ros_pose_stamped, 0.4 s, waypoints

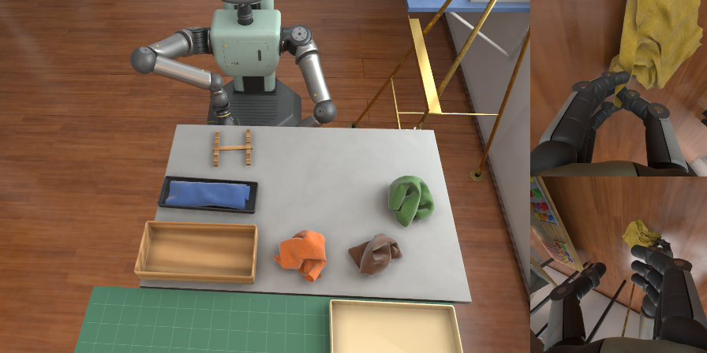R 490 -52 471, 49 20 -85, -86 0 -50, 35, tips 0 -27 145, 23 25 147, 0 25 147, -23 25 147. L 487 122 96, 33 -4 -94, 94 -2 33, 0, tips 0 4 144, 23 5 143, 0 -11 150, -23 3 143. Base. Camera 1536 192 1870, -54 -6 -84, -5 100 -4
right_pose: {position: {x: 0.4896, y: -0.0519, z: 0.4713}, orientation: {x: -0.698, y: 0.661, z: -0.113, w: 0.253}}
right_gripper: {position: 0.0347}
right_thumb: {thumb_x: 0.0000, thumb_y: -0.0270, thumb_z: 0.1449}
right_index: {index_x: 0.0230, index_y: 0.0254, index_z: 0.1467}
right_middle: {middle_x: 0.0000, middle_y: 0.0254, middle_z: 0.1468}
right_ring: {ring_x: -0.0230, ring_y: 0.0254, ring_z: 0.1470}
left_pose: {position: {x: 0.4872, y: 0.1222, z: 0.0956}, orientation: {x: 0.706, y: 0.688, z: 0.107, w: 0.130}}
left_gripper: {position: 0.0000}
left_thumb: {thumb_x: 0.0000, thumb_y: 0.0041, thumb_z: 0.1437}
left_index: {index_x: 0.0230, index_y: 0.0047, index_z: 0.1433}
left_middle: {middle_x: 0.0000, middle_y: -0.0109, middle_z: 0.1500}
left_ring: {ring_x: -0.0230, ring_y: 0.0032, ring_z: 0.1435}
base: {forward: 0.0000, left: 0.0000, turn_left: 0.000}

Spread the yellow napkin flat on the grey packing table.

right_pose: {position: {x: 0.4896, y: -0.0519, z: 0.4713}, orientation: {x: -0.698, y: 0.661, z: -0.113, w: 0.252}}
right_thumb: {thumb_x: 0.0000, thumb_y: -0.0271, thumb_z: 0.1449}
right_index: {index_x: 0.0230, index_y: 0.0248, index_z: 0.1466}
right_middle: {middle_x: 0.0000, middle_y: 0.0255, middle_z: 0.1467}
right_ring: {ring_x: -0.0230, ring_y: 0.0248, ring_z: 0.1469}
left_pose: {position: {x: 0.4917, y: 0.1353, z: 0.1689}, orientation: {x: 0.709, y: 0.686, z: 0.088, w: 0.139}}
left_thumb: {thumb_x: 0.0000, thumb_y: -0.0089, thumb_z: 0.1370}
left_index: {index_x: 0.0230, index_y: 0.0051, index_z: 0.1431}
left_middle: {middle_x: 0.0000, middle_y: 0.0073, middle_z: 0.1425}
left_ring: {ring_x: -0.0230, ring_y: 0.0029, ring_z: 0.1435}
